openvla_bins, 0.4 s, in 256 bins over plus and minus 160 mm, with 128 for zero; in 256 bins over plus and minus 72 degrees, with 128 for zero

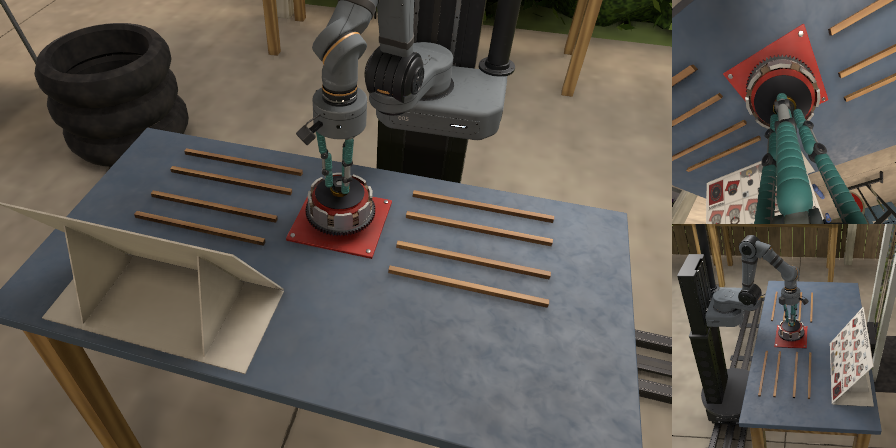R 8 -89 1191, 1 72 70, 100 2 -3, 29. Base. Camera 893, -2 -71 -70

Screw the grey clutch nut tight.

128 128 128 128 128 128 84 128 128 128
